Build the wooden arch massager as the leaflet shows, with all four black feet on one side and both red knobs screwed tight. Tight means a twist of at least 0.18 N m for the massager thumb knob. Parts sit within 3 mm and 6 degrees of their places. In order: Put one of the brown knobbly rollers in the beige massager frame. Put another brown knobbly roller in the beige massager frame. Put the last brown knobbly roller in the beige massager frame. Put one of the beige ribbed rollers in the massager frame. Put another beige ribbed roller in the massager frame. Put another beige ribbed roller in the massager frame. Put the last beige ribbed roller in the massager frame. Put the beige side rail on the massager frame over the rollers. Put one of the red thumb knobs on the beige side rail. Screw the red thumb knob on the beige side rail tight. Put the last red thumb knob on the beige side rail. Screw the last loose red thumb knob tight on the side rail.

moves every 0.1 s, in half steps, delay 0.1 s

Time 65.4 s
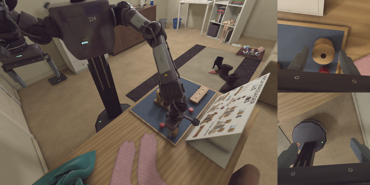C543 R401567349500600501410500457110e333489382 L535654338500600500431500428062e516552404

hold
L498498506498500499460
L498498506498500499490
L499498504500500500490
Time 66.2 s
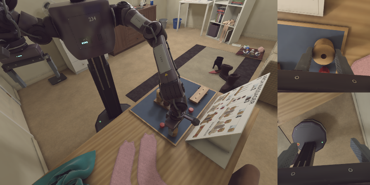C543 R401567349500600501410500457110e333489382 L535654338500600500431500428044e517552405

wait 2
L500470506
L501440511
L502422523
L506418539
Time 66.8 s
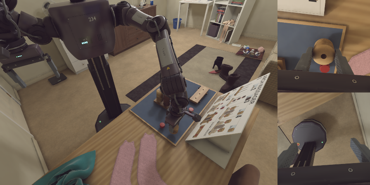C543 R401567349500600501410500457110e333489382 L535644340501600499431500428044e524544409

L512422555
L514434570e554446561
L513444579e550456566
L515450581
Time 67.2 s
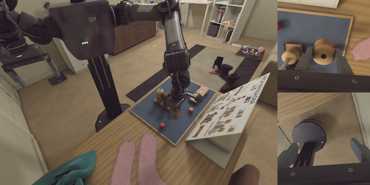C543 R401567349500600501410500457110e333489382 L538629354501600499431500428044e537532424

L517452582
L516452583
L516458583
L515470579
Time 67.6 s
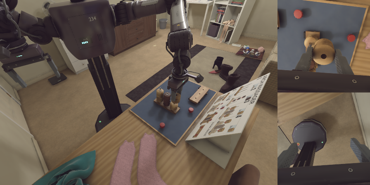C543 R402567349500600501410500457110e333489382 L541620369501600499431500428044e544527438

L511496557
L506518531
L501518513
hold
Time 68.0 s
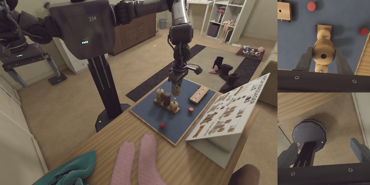C543 R402567349500600501410500457110e334488382 L544621380500600500431500428044e548528450

hold
hold
hold
hold
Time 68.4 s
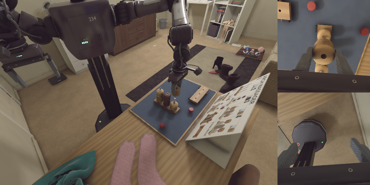C543 R402567349500600501410500457110e333489382 L543620380500600500431500428044e548528450

L500498500
L499498498
hold
hold
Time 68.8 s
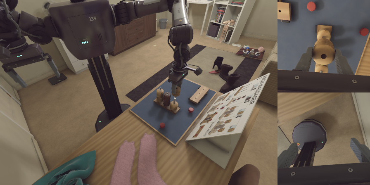C543 R402567349500600501410500457110e334489382 L543620379500600500431500428044e548528449

hold
L499512502
L499526502
L498532501
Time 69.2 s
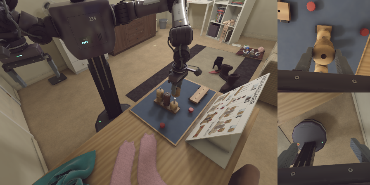C543 R402567349500600500410500457110e334489382 L543622379500600500431500428044e548528449

L499528502
L499518502
L498510501
L498508501
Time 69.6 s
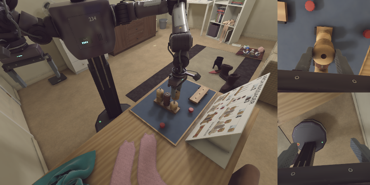C543 R402567349500600501410500457110e333489382 L544628379500600500431500428044e548531448

L498506501e496498486
L498504501
hold
hold
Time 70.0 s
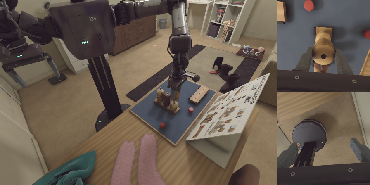C543 R402567349500600501410500457110e333489382 L543629379500600500431500428044e548530447

hold
L499520502
L499542502
L499546502
L499536502
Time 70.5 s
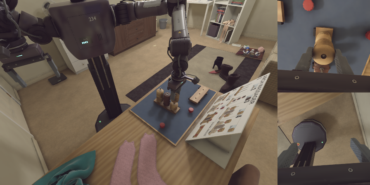C543 R402567349500600500410500457110e333489382 L543636379500600500431500428044e548534445

L499520504
hold
L498498501
hold
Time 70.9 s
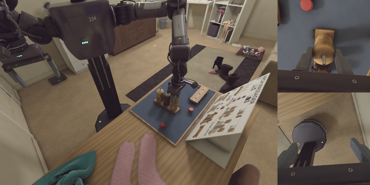C543 R402567349500600501410500457110e333489382 L544640379500600500431500428044e548535445

hold
hold
L499498502500500500518
hold
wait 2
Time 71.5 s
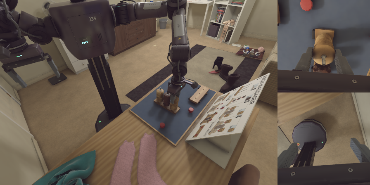C543 R402567349500600501410500457110e333489382 L543640379500600500431500428044e548535445

hold
hold
hold
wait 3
L499466502500500500510
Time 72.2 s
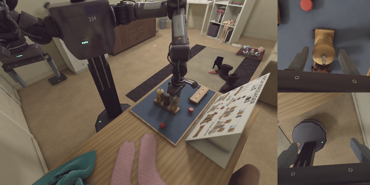C543 R402567349500600501410500457110e333489382 L543640379500600500431500428062e548535445

L505440505500494500500
L532456519500468500500
L563492536500442500500
L579518545500428500500e508512531
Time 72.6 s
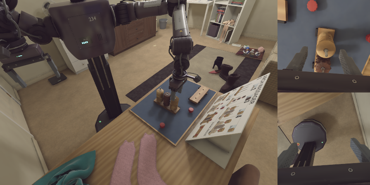C543 R401567349500600501410500457110e333489382 L548631382500600500444500417072e549533452

L585532547500424500500
L585536547500422500500
L581534545500422500500
L581534545500422500500
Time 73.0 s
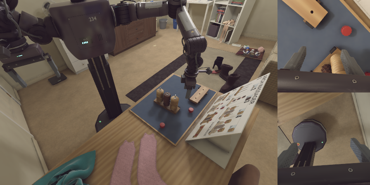C543 R402567349500600501410500457110e334489382 L567639392500600500499500400072e551538457

L583534546501422498500
L581534545501424498500
L574534541500430500500
L554532530498450499500
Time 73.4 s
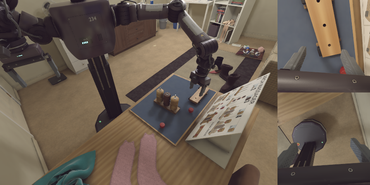C543 R402567349500600500410500457110e333489382 L583646401500600500549501413072e551542458

L530528519499470498500
L512514510501486498500
hold
hold
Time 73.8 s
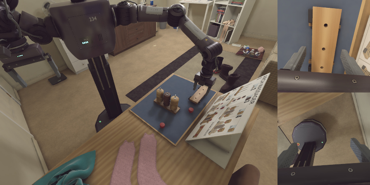C543 R402567349500600500410500457110e333489382 L592652405500600500571500430072e550547456

L496498501
hold
hold
hold
hold
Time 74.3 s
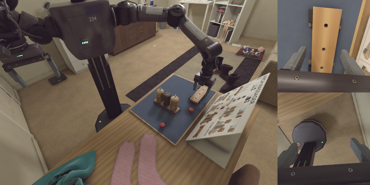C543 R402567349500600500410500457110e334489382 L592652405500600500571500429072e550547456

hold
L496514501
L496532501e496514476
L496534501
L498526501
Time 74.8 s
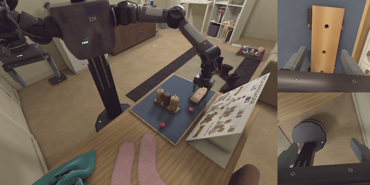C543 R402567349500600500410500457110e334489382 L592657405500600500571500429072e550548455

L498514501
hold
hold
hold
hold
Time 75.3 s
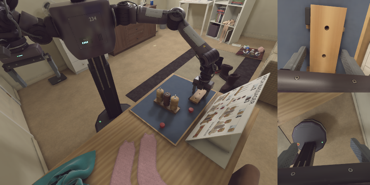C543 R402567349500600501410500457110e333489382 L592660405500600500571500429072e549550453

hold
L498498501500500500460
L498498501500500500460
L498498501500500500460
hold
L498498501500500500460
L498498501500500500460
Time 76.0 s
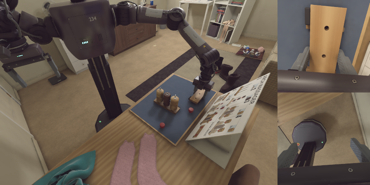C543 R402567349500600500410500457110e334489382 L592660405500600500571500429054e549550453

L498498501498500499490
L498498501498500499490
L498498501500500500490
hold
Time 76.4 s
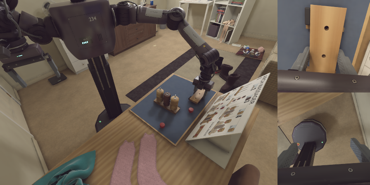C543 R402567349500600500410500457110e334489382 L592660405500600500571500429054e549550453

hold
hold
hold
L494466500500502500500
L490434499500506500500
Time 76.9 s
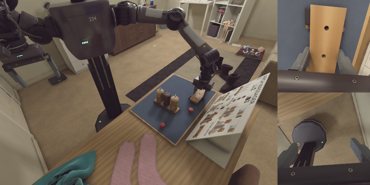C543 R402567349500600501410500457110e334489382 L591657405500600500570500429054e550549454

L474418495500518500500
L453418491500534500500
L432430485500550500500
L417446479500562500500
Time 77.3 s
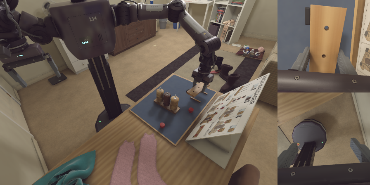C543 R402567349500600500410500457110e333489382 L585642403500600500556500417054e551542461

L409458477500568500500e498476508
L407462476500568500500e499476498
L407464476502568501500
L405464475500570500500
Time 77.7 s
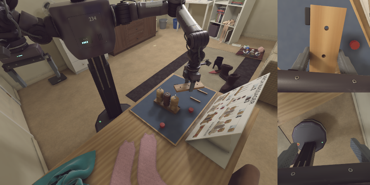C543 R402567349500600501410500457110e334488382 L565633398501600500507500400054e551536465

L407464476500570500500
L407464476499568502500
L407470476501568502500
L415484478502564501500e493480457
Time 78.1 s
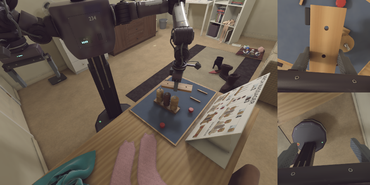C543 R402567349500600501410500457110e334488382 L545626392500600500455500411054e551533463

L440506483500546500500
L467522493500526500500
L485518500499510502500
hold
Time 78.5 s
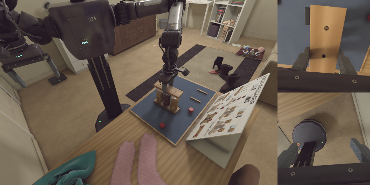C543 R402567349500600501410500457110e334489382 L533628389500600501430500428054e550532455

L499498502
hold
L498498499
L498502499
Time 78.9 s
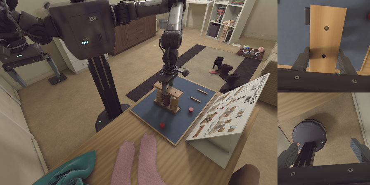C543 R402567349500600500410500457110e334489382 L534628389500600500430500428054e550532456

L500506500
L500506500
L499506502
L498506501
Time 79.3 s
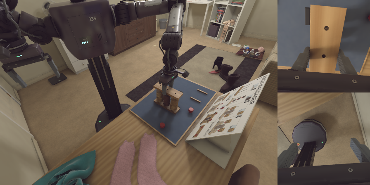C543 R402567349500600501410500457110e334489382 L534630388500600500431500428054e550532455

L498506501
L498504501
hold
hold
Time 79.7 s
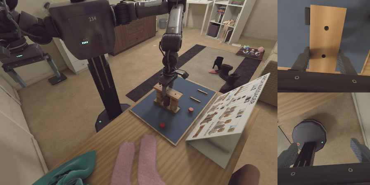C543 R402567349500600501410500457110e334489382 L534631388500600500431500428054e550533454

hold
L499506502
L499516502
L498520501
L499516502
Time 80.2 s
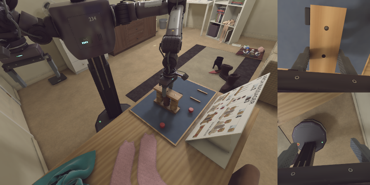C543 R402567349500600501410500457110e334489382 L534634388500600500431500428054e550534454

L499508502
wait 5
L499498502
hold
hold
L499498502500500500518
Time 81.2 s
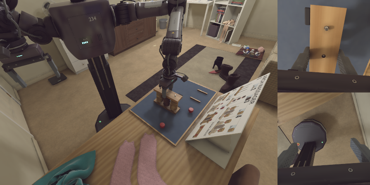C543 R402567349500600501410500457110e334489382 L534636388500600500431500428054e550535453

hold
hold
hold
hold
hold
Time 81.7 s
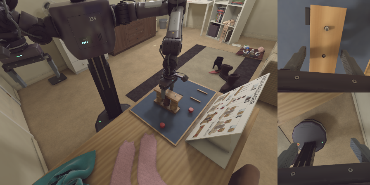C543 R402567349500600501410500457110e334489382 L534636388500600500431500428072e550535453

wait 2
L504466499500494500474
L514438494500484500500
L543446481500460500500
L573472469501434498500
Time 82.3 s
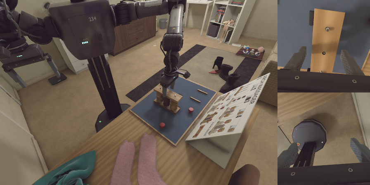C543 R402567349500600501410500457110e334489382 L537627387500600500438500422072e550532455

L588502460500420500500
L590524459500416500500e489512449
L588538460501418498500
L581548463499426498500
